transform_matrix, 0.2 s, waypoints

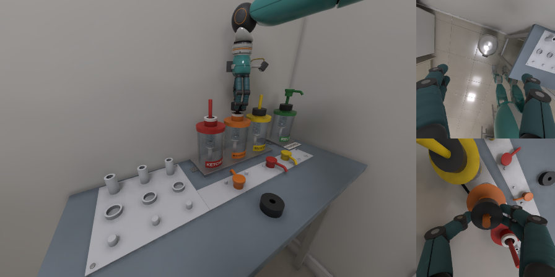R 453 -490 210, -1 -1 -100, -72 69 0, 44, tips 0 -30 144, 12 32 146, -12 31 146. L 490 290 369, 0 0 -100, 0 -100 0, 126, tips 0 75 145, 12 -74 147, -12 -74 147. Base. Head -45 24. Camera 174 -65 297, 65 -64 -41, -70 -71 0
right matrix: -0.694 -0.720 -0.008 0.453 -0.720 0.694 -0.014 -0.490 0.015 -0.004 -1.000 0.210; gripper: 0.044; thumb: 0.000 -0.030 0.144; index: 0.012 0.032 0.146; middle: -0.012 0.031 0.146
left matrix: 1.000 0.000 0.000 0.490 0.000 -1.000 0.001 0.290 0.000 -0.001 -1.000 0.369; gripper: 0.126; thumb: 0.000 0.075 0.145; index: 0.012 -0.074 0.147; middle: -0.012 -0.074 0.147
base: 0.000 0.000 0.000
head: -0.779 0.418

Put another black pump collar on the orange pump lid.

right matrix: -0.694 -0.720 -0.004 0.453 -0.720 0.694 0.003 -0.489 0.001 0.005 -1.000 0.200; gripper: 0.029; thumb: 0.000 -0.001 0.134; index: 0.012 0.004 0.138; middle: -0.012 0.004 0.138
base: 0.001 0.000 0.000
head: -0.777 0.419
